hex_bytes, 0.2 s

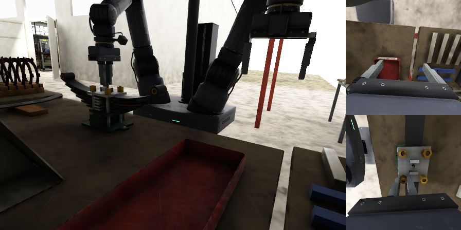R -239 104 763, 0 100 0, -45 0 -89, 18. L 231 24 489, 0 100 0, 85 0 -53, 110. Base. Camera 258, 1 28 96, 100 -5 0

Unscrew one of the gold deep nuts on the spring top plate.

8017FC80080B800283E35800800800800800800000800800800
